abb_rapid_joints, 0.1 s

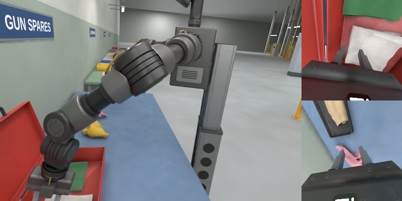R joints 86 31 -110 92 -50 -23 43, 624 -209 936, 41 10 -91, -88 -22 -42, 44. L joints 72 77 -113 76 -35 -1 22, 428 684 858, 26 9 -96, -90 -33 -28, 42. Torso joints 841. Base. Camera 78 1049 1351, 15 -94 -32, -98 -18 7
T_ROB_R: MoveAbsJ [85.6,31.0,-110.2,92.2,-49.6,-22.5,42.9], vmax, fine, tool0;
T_ROB_R: g_MoveTo 44.2;
T_ROB_L: MoveAbsJ [72.1,76.9,-113.0,76.4,-34.6,-1.2,22.4], vmax, fine, tool0;
T_ROB_L: g_MoveTo 42.2;
Set_torso [841.0];
Set_base [0.0,0.0,0.0];

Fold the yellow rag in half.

T_ROB_R: MoveAbsJ [85.6,31.0,-110.2,92.2,-49.6,-22.5,42.8], vmax, fine, tool0;
T_ROB_L: MoveAbsJ [74.3,78.7,-111.9,78.6,-37.7,-2.0,21.9], vmax, fine, tool0;
